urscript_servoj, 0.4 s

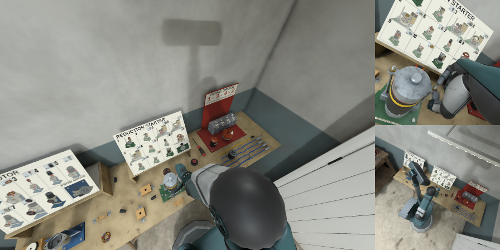R joints -89 36 131 -29 14, 46 480 218, -14 10 -98, 20 98 7, 8, tips 17 31 106, 18 65 108, 7 44 71. Torso joints 834. Base. Head 62 50. Camera -22 241 961, 30 57 -77, 88 -47 0
servoj([-1.5559, 0.6282, 2.2881, -0.5087, 0.2372])
rq_move(234)
set_thumb([0.017, 0.031, 0.106])
set_index([0.018, 0.065, 0.108])
set_middle([0.007, 0.044, 0.071])
set_torso([0.834])
set_base([0.000, 0.000, 0.0000])
set_head([1.0808, 0.8711])

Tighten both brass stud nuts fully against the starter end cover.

servoj([-1.5817, 0.6075, 2.2403, -0.3795, -0.1722])
rq_move(237)
set_index([0.018, 0.062, 0.108])
set_middle([0.006, 0.043, 0.074])
set_base([0.000, 0.000, 0.0010])
